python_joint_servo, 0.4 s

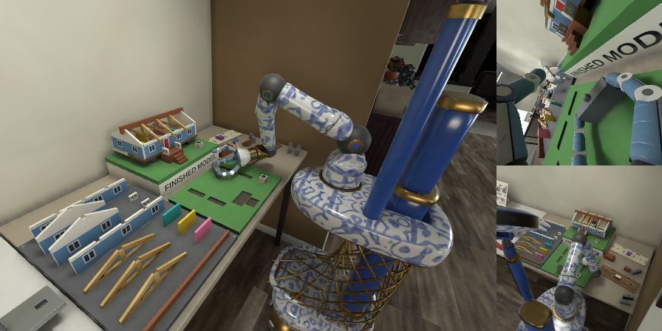R joints -15 60 -25 124 131 99 13, 551 134 59, 63 76 -14, -9 -11 -99, 90, tips 0 -60 147, 43 26 147, -43 25 147. Torso joints 512. Base. Camera 52 821 558, 39 -77 -51, -87 -48 7
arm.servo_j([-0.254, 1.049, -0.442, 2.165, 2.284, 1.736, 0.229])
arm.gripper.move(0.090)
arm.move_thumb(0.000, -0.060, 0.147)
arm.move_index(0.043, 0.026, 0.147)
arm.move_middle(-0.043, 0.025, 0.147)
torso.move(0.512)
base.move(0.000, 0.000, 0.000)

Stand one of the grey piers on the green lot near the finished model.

arm.servo_j([-0.255, 1.052, -0.441, 2.161, 2.284, 1.732, 0.231])
arm.gripper.move(0.089)
arm.move_thumb(0.000, -0.061, 0.147)
arm.move_index(0.034, 0.035, 0.146)
arm.move_middle(-0.034, 0.036, 0.146)
